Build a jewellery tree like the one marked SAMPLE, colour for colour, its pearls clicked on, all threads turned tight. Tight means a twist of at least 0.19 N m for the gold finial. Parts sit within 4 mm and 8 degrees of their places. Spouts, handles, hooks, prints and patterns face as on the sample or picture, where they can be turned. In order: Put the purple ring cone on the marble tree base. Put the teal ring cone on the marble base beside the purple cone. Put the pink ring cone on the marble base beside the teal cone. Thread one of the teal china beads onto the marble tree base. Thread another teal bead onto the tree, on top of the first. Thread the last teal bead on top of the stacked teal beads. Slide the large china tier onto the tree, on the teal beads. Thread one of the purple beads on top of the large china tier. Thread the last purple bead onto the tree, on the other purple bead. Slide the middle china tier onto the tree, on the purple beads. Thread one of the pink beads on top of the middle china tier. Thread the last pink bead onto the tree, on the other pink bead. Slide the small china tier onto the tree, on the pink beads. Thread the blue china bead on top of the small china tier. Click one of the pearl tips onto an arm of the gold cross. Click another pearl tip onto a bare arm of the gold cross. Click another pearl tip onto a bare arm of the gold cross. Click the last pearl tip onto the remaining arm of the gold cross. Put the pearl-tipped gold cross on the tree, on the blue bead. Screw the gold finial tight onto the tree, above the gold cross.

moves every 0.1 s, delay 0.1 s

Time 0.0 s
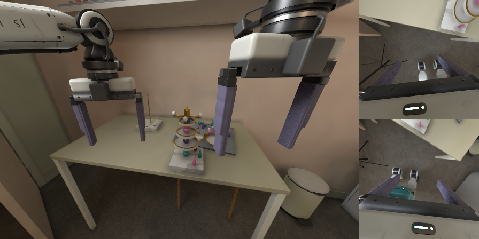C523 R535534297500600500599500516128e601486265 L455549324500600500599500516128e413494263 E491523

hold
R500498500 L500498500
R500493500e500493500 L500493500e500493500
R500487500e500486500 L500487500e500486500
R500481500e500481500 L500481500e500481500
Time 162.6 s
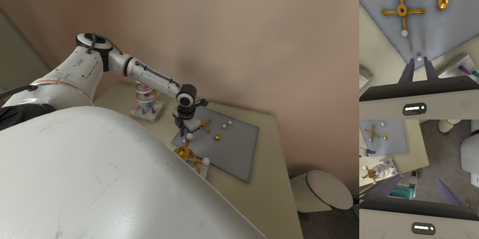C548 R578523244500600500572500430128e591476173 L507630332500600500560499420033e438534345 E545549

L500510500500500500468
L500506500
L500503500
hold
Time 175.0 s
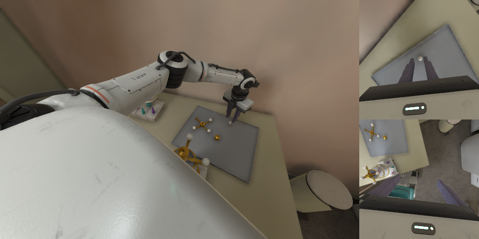C548 R578524244500600500572500430128e591476173 L574627364516598511558500418032e494541335 E545549

hold
hold
L500504500
L500509500
L500515500
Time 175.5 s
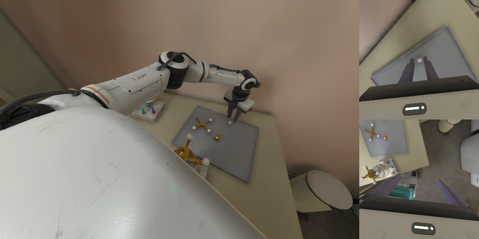C548 R578524244500600500572500430128e591476173 L575628364517598512558500418032e494542335 E545549

L500517500
L500515500
L500511500500500499468
L500506500
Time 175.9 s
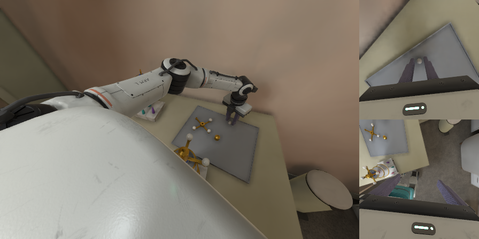C548 R578524244500600500572500430128e591476173 L575634364516598512558500418032e496546333 E545549

L500503500
hold
hold
hold
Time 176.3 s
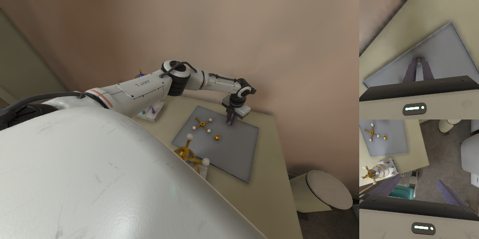C548 R578524244500600500572500430128e591476173 L575636364517598512558500418018e495547333 E545549

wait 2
L498492501
L493484502500499500500
L479480505e477479516
L463481507500498501500e462477521
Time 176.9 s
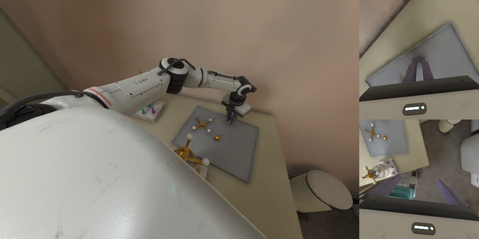C548 R578524244500600500572500430128e591476173 L573633365517598512558500419017e493545335 E545549

L452486509e453483522
L448491510499498500500e450488519
L447494511499498500500e449489514
L446497511500498501500
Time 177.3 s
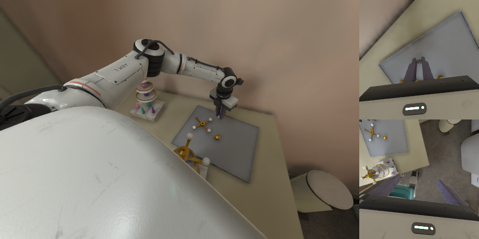C548 R578523244500600500572500430128e591476173 L555625368517598513560500420017e473535344 E545549

L448504510500497501500
L454509509
L466511507499499500500
L478510505500499500500
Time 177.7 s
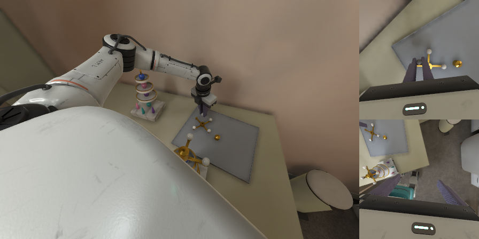C548 R578523244500600500572500430128e591476173 L532627372516598513563500422017e453534346 E545549

L490505503500499501500
hold
hold
hold
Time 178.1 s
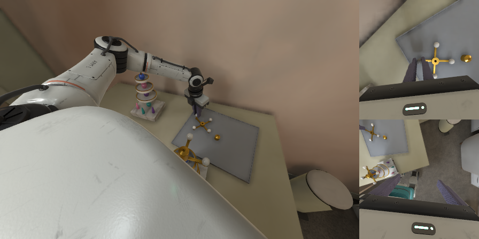C548 R578523244500600500572500430128e591476173 L526629374516598513564500423017e448535346 E545549

L500503500
L500507500
L500509500
L500510500
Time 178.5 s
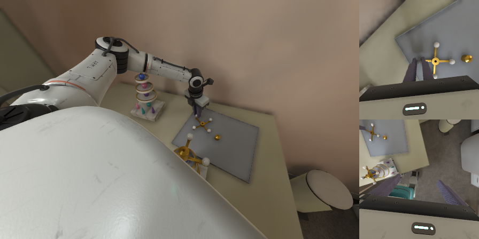C548 R578523244500600500572500430128e591476173 L527631374516598513564500423017e449536346 E545549

L500510500
L500511500
L500511500
L500511500
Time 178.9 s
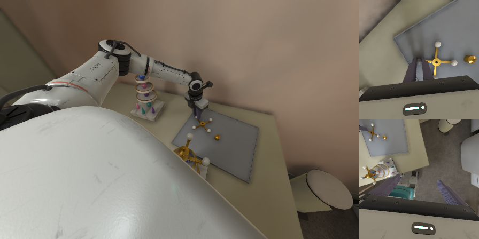C548 R578523244500600500572500430128e591476173 L527634374516598513564500423017e450538346 E545549

L500508500500500500500
L500503500e500497500
L500498500
L500494499
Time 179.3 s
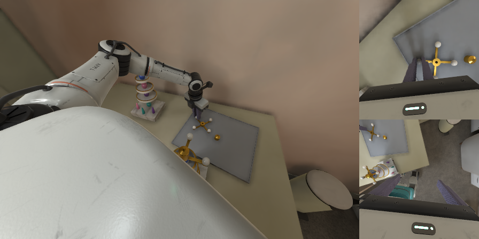C548 R578524244500600500572500430128e591476173 L527634374516598513564500423017e450538346 E545549

L500493499
L500496500
hold
hold
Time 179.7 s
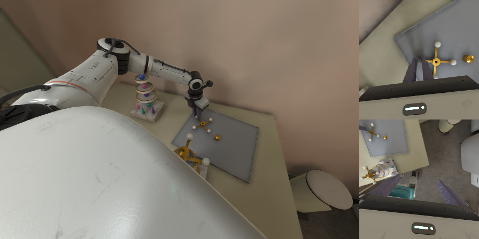C548 R578524244500600500572500430128e591476173 L527633373516598513564500423017e449537346 E545549

hold
L500502500
L500505500500500500510
L500505500
hold
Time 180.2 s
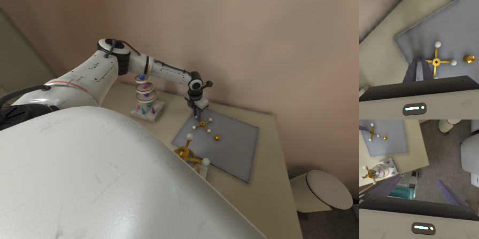C548 R578524244500600500572500430128e591476173 L527634374516598513564500423017e450537346 E545549

hold
hold
hold
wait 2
L500494499500501501500
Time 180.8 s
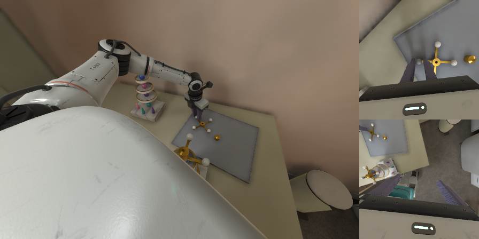C548 R578524244500600500572500430128e591476173 L527634374516598513564500423027e450537346 E545549

L501487497499502502514
L506484489497504504500
L510486481494507507500
L512490476494509509500
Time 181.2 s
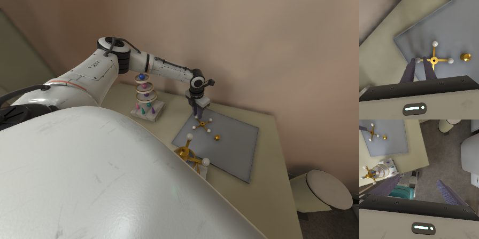C548 R578524244500600500572500430128e591476173 L528630371513599511561500421034e451536346 E545549

L512495475494509509500
L509498481495506507500e522497499
L506500488497504504500e516498499
L503500494499502502500
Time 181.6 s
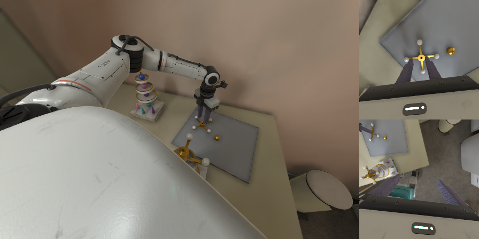C548 R578524244500600500572500430128e591476173 L532627362502600501551500414041e462535346 E545549

hold
hold
hold
L500508501
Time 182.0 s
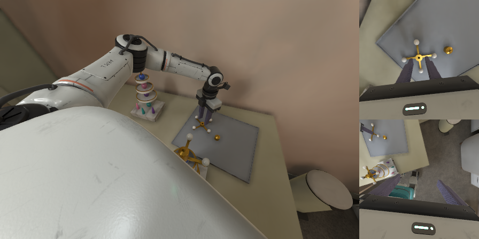C548 R578524244500600500572500430128e591476173 L533627360500600500550500413041e464534346 E545549

L500516501
L500519500
L500516500500500500460
L500510500
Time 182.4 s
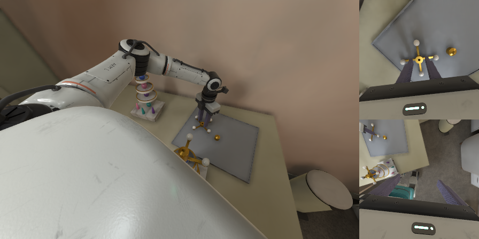C548 R578524244500600500572500430128e591476173 L533633360500600500550500413041e465537346 E545549

L500505500
hold
hold
hold
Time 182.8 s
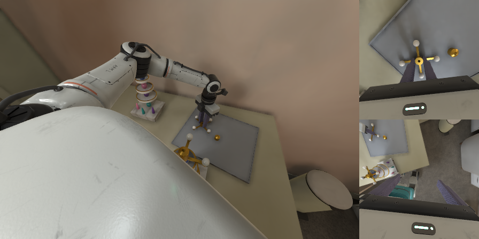C548 R578524244500600500572500430128e591476173 L533635360500600500550500413027e466539345 E545549

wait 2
L499492500
L497482501500499500500
L490470505500497500500e485483503
L481462508500494500500e476478502
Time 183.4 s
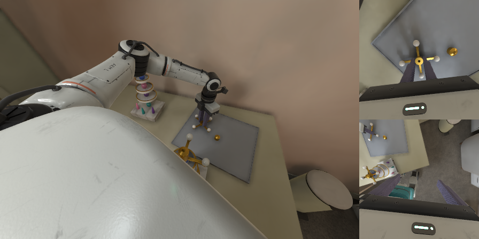C548 R578524244500600500572500430128e591476173 L532630361500600500551500414027e462535346 E545549

L474458511500492500500
L470458513500492500500
L469459514499491500500
L468460514499490501500
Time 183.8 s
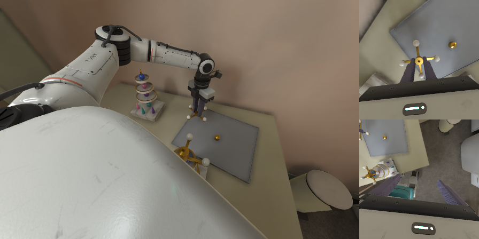C548 R578524244500600500572500430128e591476173 L522614365501600501559500419027e451529346 E545549

L467460514500491501500
L467460514500491501500e471487493
L468460514500491500500e475488493
L468460514500491500500
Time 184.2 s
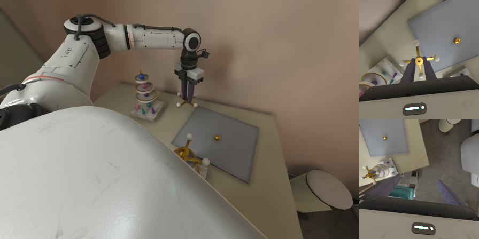C548 R578524244500600500572500430128e591476173 L506594372501600500571500430027e435522343 E545549

L467460514500490501500
L467460514500490501500
L466462515500491501500
L464464516500491500500
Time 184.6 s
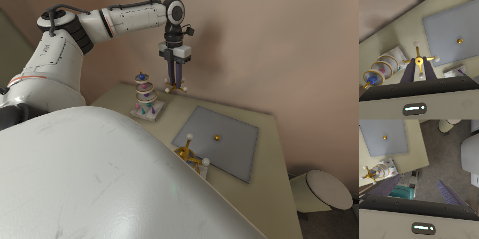C548 R578524244500600500572500430128e591476173 L493579377500600500580500440027e428521340 E545549

L461470517500490500500
L458476519500489501500
L454484520500489501500e486499493
L453492521500490500500e485502493
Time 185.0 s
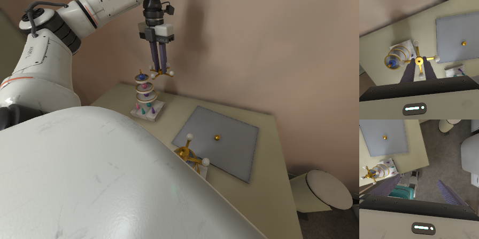C548 R578524244500600500572500430128e591476173 L476566385500600500588500453027e421520338 E545549

L454500520500491501500e487506494
L458504518500491501500e489505494
L468505514501493501500
L479503510501496501500
